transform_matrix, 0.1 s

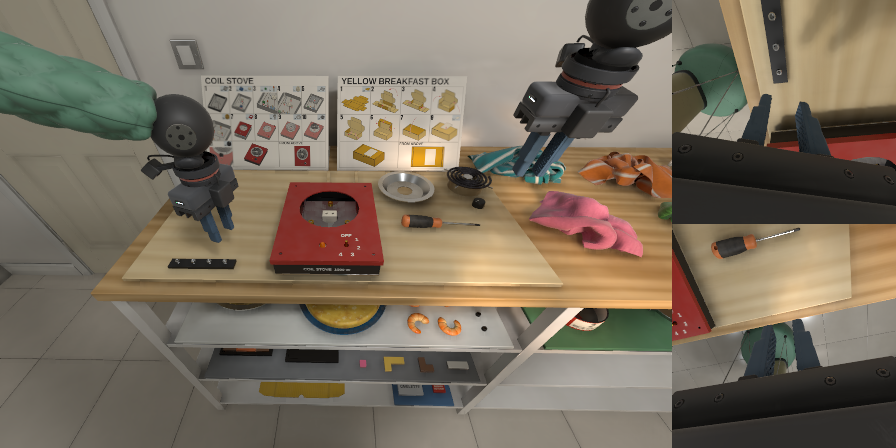R 528 -303 264, 14 0 -99, 0 -100 0, 21. L 536 236 114, 0 0 -100, 94 -33 0, 29. Base. Camera 144 0 476, 75 1 -66, 2 -100 0
right matrix: 0.990 -0.002 0.141 0.528 -0.002 -1.000 0.001 -0.303 0.141 -0.001 -0.990 0.264; gripper: 0.021
left matrix: 0.331 0.944 0.001 0.536 0.944 -0.331 -0.002 0.236 -0.002 0.002 -1.000 0.114; gripper: 0.029
base: 0.000 0.000 0.000

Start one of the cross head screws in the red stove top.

right matrix: 0.990 -0.002 0.141 0.528 -0.002 -1.000 -0.001 -0.302 0.141 0.001 -0.990 0.264
left matrix: 0.416 0.909 0.001 0.533 0.909 -0.416 0.001 0.297 0.001 0.000 -1.000 0.114
